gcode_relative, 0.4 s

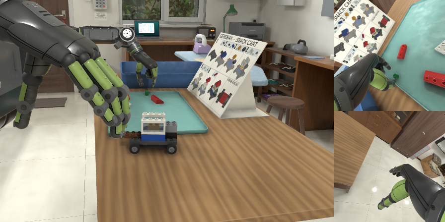R 401 -422 1047, 1 0 -100, 100 0 1, 96, tips 15 -12 123, 21 106 124, 4 106 125, -13 107 122, -28 104 102. L 389 585 854, 1 0 -100, -93 36 -1, 22, tips 15 -21 125, 15 -72 126, 6 -44 74, -10 -40 66, -21 -40 59. Base. Camera 528 -783 1180, -4 95 -31, 100 4 2

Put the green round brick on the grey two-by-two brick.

T2 G91 G1 X-0.5 Y0.3 Z-22.2 A0.0 B0.0 C0.0 S11.4
T2 M100 (thumb) 0.2 -4.8 0.0
T2 M100 (index) 0.2 6.7 0.1
